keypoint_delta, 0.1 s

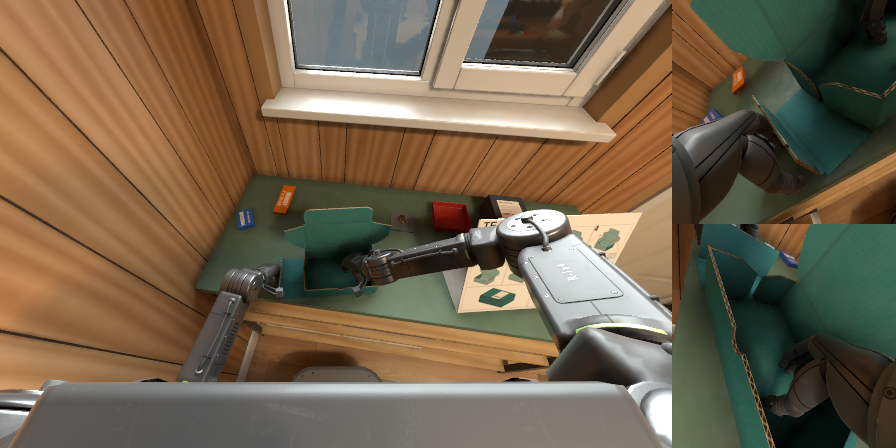R 52 704 308, 3 100 -5, -62 6 78, 39, tips 12 14 104, 18 65 105, 4 65 105, -10 65 102, -23 67 92. L -185 701 277, 7 99 -11, -7 -10 -99, 47, tips 12 -10 104, 18 -70 106, 4 -69 106, -10 -69 102, -23 -71 92. Base. Head 0 54. Camera 720, 0 81 59, 100 0 0

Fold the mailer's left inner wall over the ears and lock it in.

R500510500506498491500502498t500500500i500503501m500507502l500500500 L505503501500499495501500504t500500500i500501500m500500500r500500500 B500500500 E500500
